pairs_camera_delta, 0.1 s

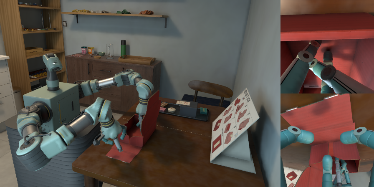R -104 238 977, 22 75 62, -36 -53 77, 46, tips 0 -31 134, 27 15 133, -26 16 133. L 19 194 1207, -3 94 33, 99 0 10, 35, tips 0 -34 130, 14 -12 156, -21 -10 157. Base. Camera 620, 4 -94 -34

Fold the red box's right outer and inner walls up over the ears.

R: position x=-3 y=+15 z=-8 rotation rx=-2.7 ry=+7.3 rz=+9.1 grip=+1 thumb thumb_x=+0 thumb_y=+1 thumb_z=+0 index index_x=+0 index_y=+0 index_z=+0 | L: position x=+0 y=+15 z=+10 rotation rx=+0.9 ry=+0.0 rz=+0.1 grip=+4 thumb thumb_x=+0 thumb_y=+0 thumb_z=+0 index index_x=+11 index_y=-8 index_z=+2 middle middle_x=+8 middle_y=+1 middle_z=-1 | base forward=+0 left=+0 turn_left=+0.0
